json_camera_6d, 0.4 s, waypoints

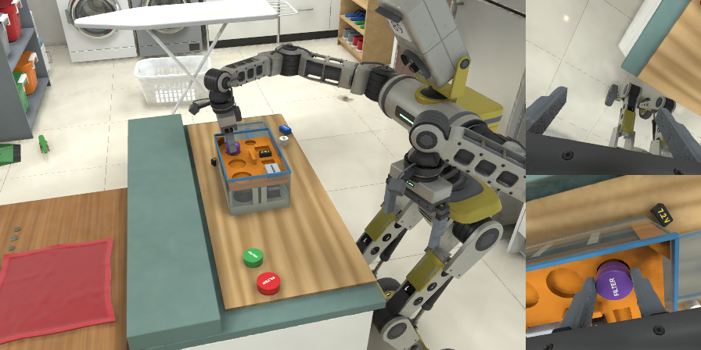R -96 -93 1441, 14 80 58, -23 -55 80, 42. L 293 97 950, 2 83 56, -51 -48 71, 110. Base. Camera 871, -2 -83 -56
{"right": {"position": [-0.096, -0.093, 1.441], "rotation": [-0.964, 0.242, -0.108, -0.228, -0.549, 0.804], "gripper": 0.042}, "left": {"position": [0.293, 0.097, 0.950], "rotation": [-0.857, 0.302, -0.418, -0.515, -0.475, 0.714], "gripper": 0.110}, "base": [0.000, 0.000, 0.000]}

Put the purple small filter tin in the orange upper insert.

{"right": {"position": [-0.096, -0.082, 1.448], "rotation": [-0.965, 0.240, -0.108, -0.227, -0.548, 0.805], "gripper": 0.030}, "left": {"position": [0.293, 0.097, 0.950], "rotation": [-0.857, 0.302, -0.418, -0.515, -0.475, 0.714], "gripper": 0.110}, "base": [0.000, 0.000, 0.000]}
